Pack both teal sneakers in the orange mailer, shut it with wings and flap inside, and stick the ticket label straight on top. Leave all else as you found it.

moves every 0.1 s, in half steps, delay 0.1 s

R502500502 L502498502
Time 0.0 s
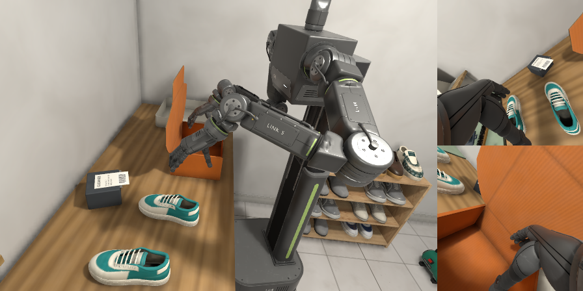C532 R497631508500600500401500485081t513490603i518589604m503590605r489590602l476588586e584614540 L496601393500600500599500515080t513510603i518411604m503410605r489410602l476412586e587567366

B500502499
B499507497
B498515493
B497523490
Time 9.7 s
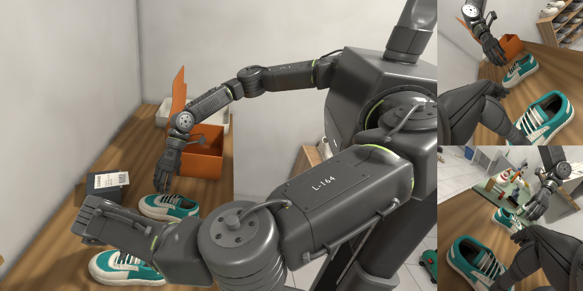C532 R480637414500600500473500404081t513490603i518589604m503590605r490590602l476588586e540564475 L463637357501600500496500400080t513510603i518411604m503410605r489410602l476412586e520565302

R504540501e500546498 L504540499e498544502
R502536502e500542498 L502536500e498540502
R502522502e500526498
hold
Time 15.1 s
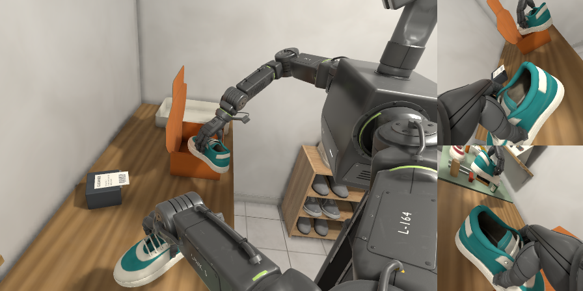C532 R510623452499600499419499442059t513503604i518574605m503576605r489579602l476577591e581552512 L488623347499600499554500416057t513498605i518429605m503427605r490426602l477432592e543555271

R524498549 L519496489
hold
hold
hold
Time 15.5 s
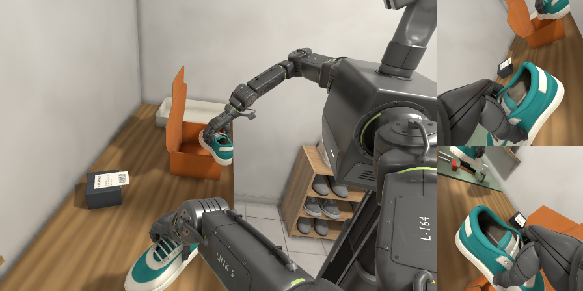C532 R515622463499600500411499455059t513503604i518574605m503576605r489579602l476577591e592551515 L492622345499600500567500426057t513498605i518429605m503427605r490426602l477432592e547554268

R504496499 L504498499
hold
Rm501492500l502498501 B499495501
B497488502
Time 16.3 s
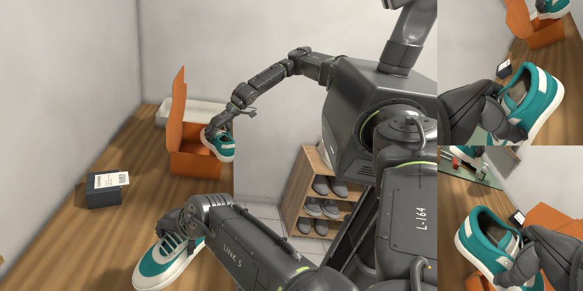C532 R517622469500600500411500454060t513503604i518574605m504577606r490579602l477577591e594551522 L496623350500600500568500426057t513498605i518429605m503427605r490426602l477432592e552554275

B488449510
B487444511
B487440512
B486436513
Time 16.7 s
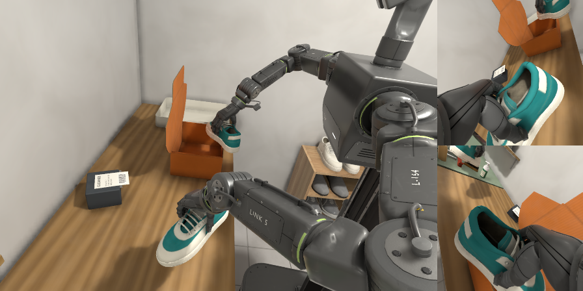C532 R523622486500600500412500452060t512503604i518574605m504577605r490579602l477578590e598551542 L506622367500600500570500428057t513498605i518429605m503427605r490426602l477432592e564554293

B485434514
Rt501530496 B485433514
B485433513
B485434513
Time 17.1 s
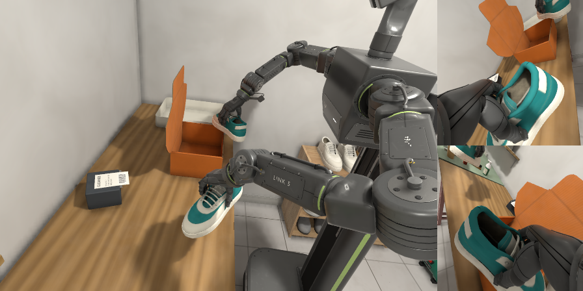C532 R530622509499600500415500448060t512503604i518574605m504577605r490579602l477578590e603551567 L518622390500600500573500431057t513498605i518429605m503427605r490426602l477432592e578554318

B486437513
B487440512
Lt499472497m500508499l501501500 B488444511
B488450510
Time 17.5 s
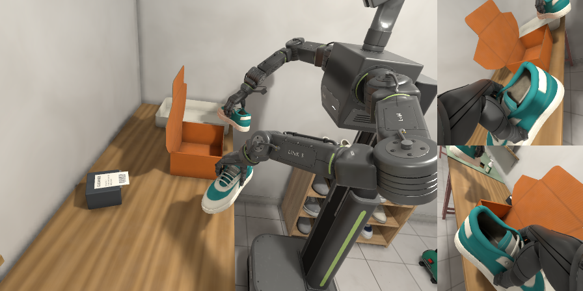C532 R536622532499600500417499445060t512503604i518574605m504577605r490579602l477578590e607551593 L528622413500600500575500434057t513498605i518429605m503427605r490426602l477432592e592554343

Rt502530496i499486499l499500500 B490457509
L503498495 B492464507
B493471506
B495480504
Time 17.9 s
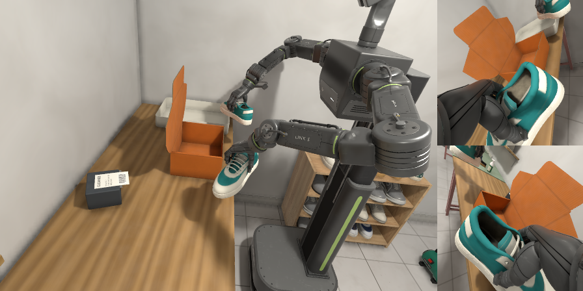C532 R540622549499600500418499443060t513503604i518574605m504577605r489579602l476578591e608551611 L535622429500600500577500436057t513498605i518429605m503427605r490426602l477432592e600554361

B497489503
hold
hold
hold
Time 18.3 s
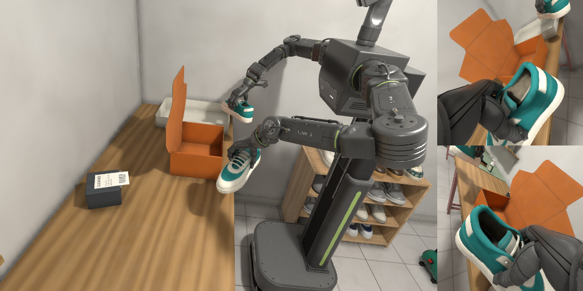C532 R541622553499600500419499442059t513503604i517574605m504577605r489579602l476578591e609551616 L537622433500600500578500437057t513498605i518429605m503427605r490426602l477432592e603554366

hold
hold
R469496472500510500500t500530496i499485500l501500500
R434496441500522500500
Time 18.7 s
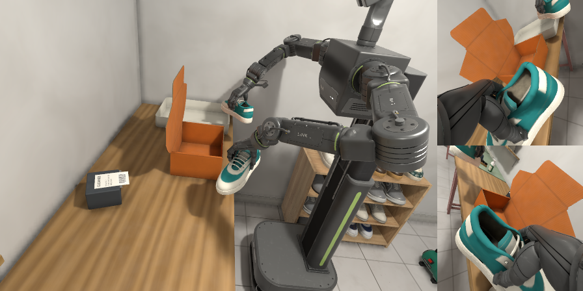C532 R541622553499600500419500442059t513503604i517574605m504577605r489579602l476578591e609551616 L537622433500600500578500437057t513498605i518429605m503427605r490426602l477432592e603554366

R406494411500530500500
R394492401500534502500
R391492397500536502500
R394490399500538502500
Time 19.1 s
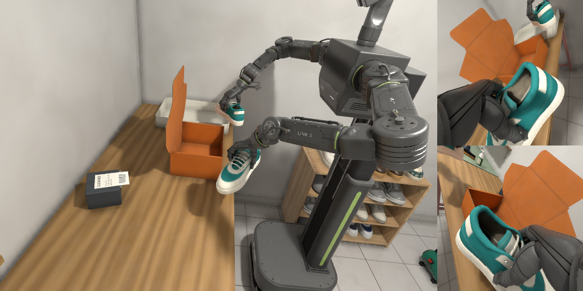C532 R529622542500600500412501453059t513504604i517575606m503577605r489579602l476578591e594554609 L537622433500600500578500437057t513498605i518429605m503427605r490426602l477432592e603554366

R395492399500538502500e385522394
R395492399498536502500e394518387
R392492399499536504500e400518374
R392492399500536502500e411516366
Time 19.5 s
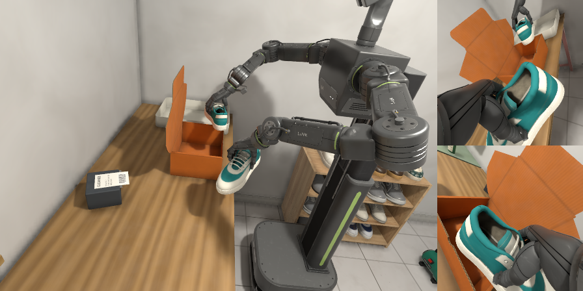C532 R512621526501600500404501471059t513504604i517575606m503577605r489579602l476578591e576558594 L537622433500600500578500437057t513498605i518429605m503427605r490426602l477432592e603554366

R394494399500536502500e419516355
R398500402500536502500e433514350
R415528418501530504500e452526360
R436560439501522504500e471540377
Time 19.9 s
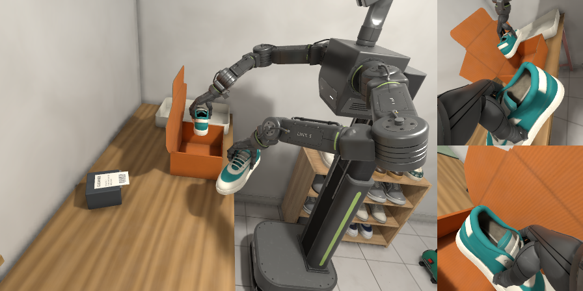C532 R494621510501600500400501491059t513504604i517575606m503577605r489579602l476578591e562561572 L537622433500600500578500437057t513498605i518429605m503427605r490426602l477432592e603554366

R462592465500514502500e491554404
R483612484e505562426 Lt500473497l500501500
R497622496e513566439
R502624502e517566441
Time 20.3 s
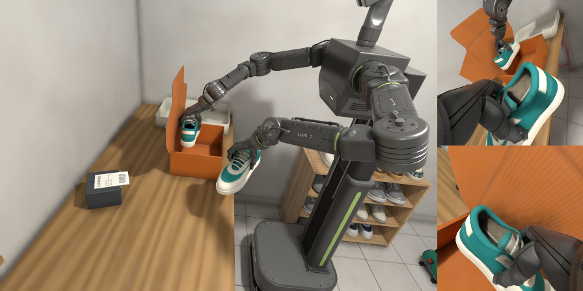C532 R485633502501600500400501500059t513504604i517575606m503577605r489579602l476578591e559568556 L537622432500600500578500437057t513498605i518429605m503427605r490426602l477432592e603554366

R505612503t499530496i501484499m501491499l500501500e518560443
R505596503e520550442
R505582503e519544440
R503572504500500502500e521540436
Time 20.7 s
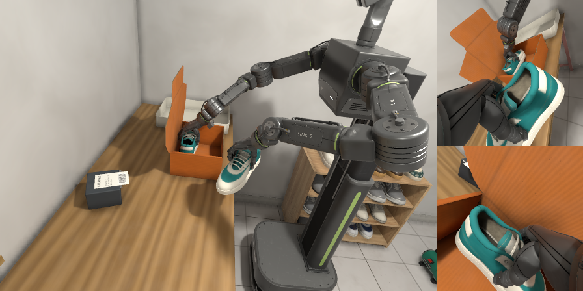C532 R485652502500600500400500501059t513504604i518574606m504577605r489579602l476579590e562577547 L537622433500600500578500437057t513498605i518430605m503427605r490426602l477432592e603554366

R503550504e514528449
hold
hold
hold
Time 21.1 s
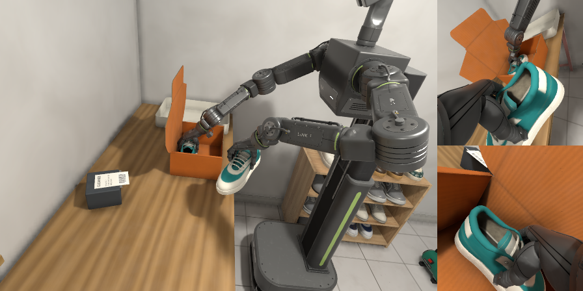C532 R485661502500600500400500501059t513504604i518574606m504577605r490579602l476579590e565582539 L537622432500600500578500437057t513498605i518430605m503427605r490426602l477432592e603554366

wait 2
R504498501t500515500i499492500m500496500r500498500
Rt500501500i500499500m500499500r500500501
Rt500499500i500501500m500501500r500501500
Rt500499500i500502500m500502500r500502500l500502499
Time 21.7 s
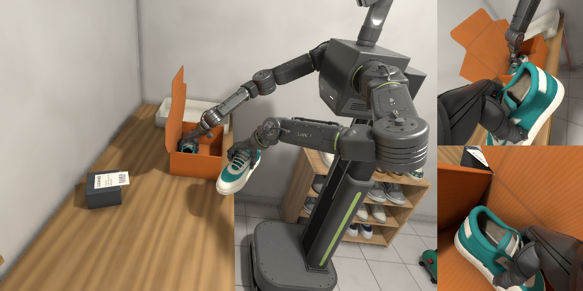C532 R485662502500600500400500501062t513502604i518575605m504577606r490580603l477578591e565582539 L537622433500600500578500437057t513498605i518430605m503427605r490426602l477432592e603554366

Rt500499500i500502500m500503500r500503500l500503499
Rt500498500i500503500m500503500r500503500l500504498
Rt500494500i500506500m500508500r500506500l500506497
Rt500495500m500508499r500503500l500504498
Rt500497500m499508499r500501500l499503499
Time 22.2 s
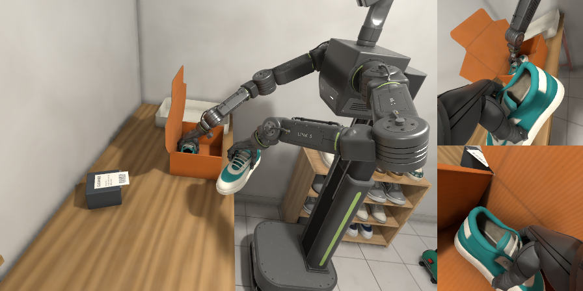C532 R485662502500600500400500501069t513498604i518579606m504581606r490584603l477580590e565582539 L537622433500600500578500437057t513498605i518430605m503427605r490426602l477432592e603554366

Rm499505499r500497500l499502499
R505480503t500501500m499504499
R505448503
R503412504m500502499
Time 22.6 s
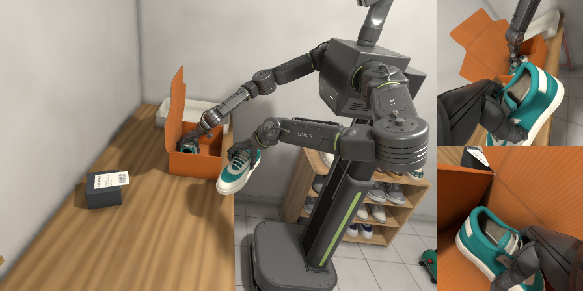C532 R485662502500600501400500501077t512495604i518582605m503588605r490584602l477582589e565582539 L537622432500600500578500437057t513498605i518430605m503427605r490426602l477432592e603554366

R503384504m500501500
R503366504m500501500e476432566 L494496525500494500500
R505356503m500500501e479426562 L479494564500486500500
R504356514m500499500e483424559 L465492600500478500500
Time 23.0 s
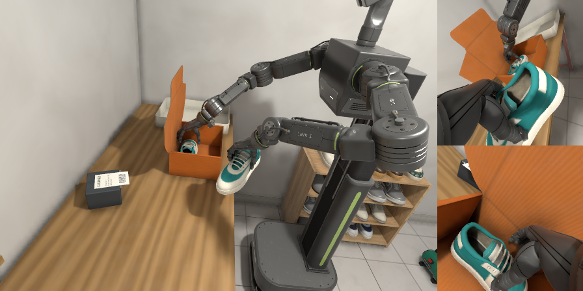C532 R485646502499600501400499501076t513496604i518582606m503588605r490583603l477582589e561575550 L537622433500600500578500437057t513498605i518430605m503427605r490426602l477432592e603555366

R505362532498500498500m500498500e494428570 L456492624500472500500
R507382562496502499500m500496500e504438582 L454490635500470502500
R513410595492502499500m500496500e517452599 L454490638500468502500
R514438621490502500500 L454488638500468502500
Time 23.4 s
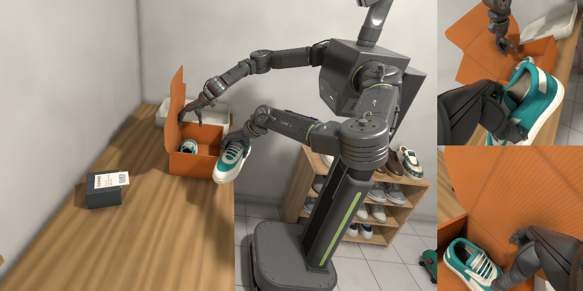C532 R485625506499600500400499501076t513496604i518582606m503586605r490583603l477582589e559564561 L530622450501600500585499448057t513498605i518430605m503427605r490426602l477432592e588561374

R515458637490502500500 L454488638500468502500
R516470645490502500500 L452488639498468502500
R514474648490504500500 L454490638498468502500
R514478648490504500500e558482590 L454490637500468502500e423520645
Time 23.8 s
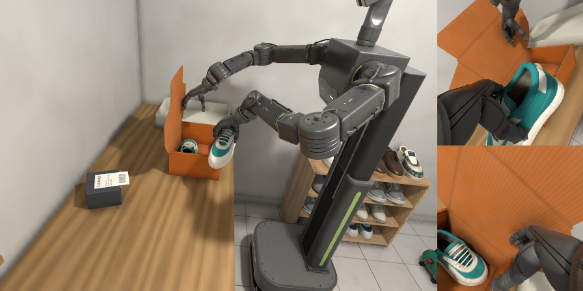C532 R487617525499600494400499503074t513496604i518582606m503583605r490583603l477582589e566559579 L522621471500600500593500464057t513498605i518430605m503427605r490426602l477432592e571568392

R514478646490504500500 L454490637500468502500e428492651
R514478644490504500500 L456494634500470502500e432464654
R514478644490504500500 L455500632498470502500e442448663
R514478644492504501500 L461522613494474503500e464470651
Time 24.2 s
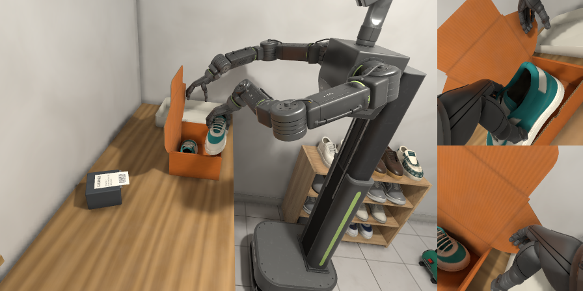C532 R488614549499599489400500505074t513496604i518582606m503583605r490583603l477582589e575556594 L515620493501600500598499481057t513498605i518430605m503427605r490426602l477432592e559568415

R514478644492502501500 L470556581490480503500e486500632
R514480619492502501500 L483588547486488502500e505530600
R510486575 L493608519482494503500e516546578
L499618504482498503500e522554567
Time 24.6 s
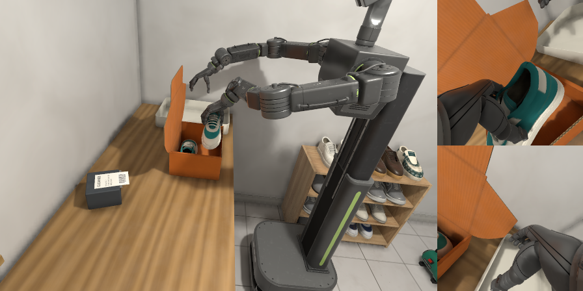C532 R490611571499599484400500506074t513496604i518582606m503583605r490583603l477582589e584554603 L509627509500600495600500493057t513498605i518430605m503427605r490426602l477432592e555566437

L500622498480500503500e532566566
L502614498484502502500e539574559
L504600497486502502500t501473497r500503500l501501500e542574550
L504584497e541566542
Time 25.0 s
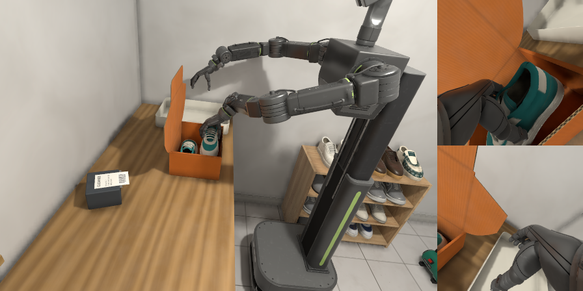C532 R490610576498598482400500506074t513496604i518582606m503583605r490583603l477582589e586554604 L508646509499599486600500494057t513498605i518430605m503427605r490426602l477432592e559576447

L503576495492500501500e543560542
L503560493e536546537
L503540493
hold
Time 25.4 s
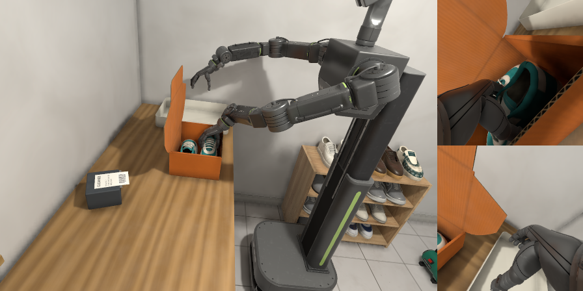C532 R490610576498598482400500507074t513496604i518582606m503583605r490583603l477582589e586554604 L508659510499598481600500494057t514498604i518429605m503427605r489426602l478432592e566586453

hold
hold
hold
hold
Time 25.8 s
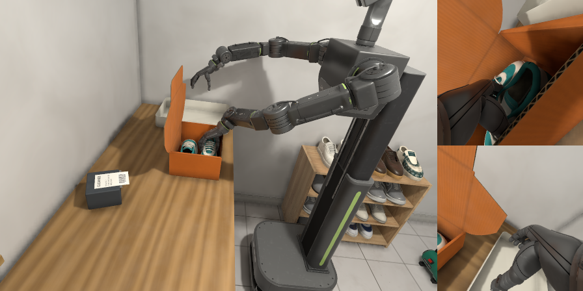C532 R490610576498598482400500507074t513496604i518582606m503583605r490583603l477582589e586554604 L508661509499598480600500493057t514498604i518429605m503427605r489426602l478432592e567587455

L504498497
hold
R503498493
hold
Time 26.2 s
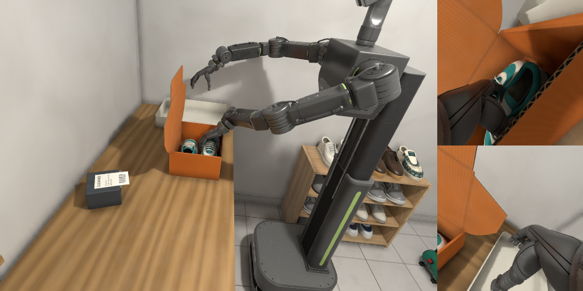C532 R490610576499598482400500507074t513496604i518582606m503583605r490583603l477582589e586554604 L509661509499598480600500493057t514498604i518429605m503427605r489426602l478432592e567587455

Lt499473497l500501500
hold
hold
hold
